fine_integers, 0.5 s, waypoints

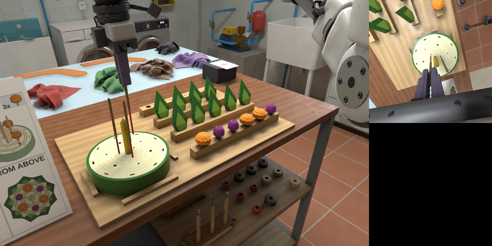R 673 160 1080, -1 -3 -100, -99 12 0, 5. Base. Camera 153 367 1273, 71 -50 -50, -59 -81 -3
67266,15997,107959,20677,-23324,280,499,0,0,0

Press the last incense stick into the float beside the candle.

67161,16236,105987,20604,-23458,243,0,12,4,2
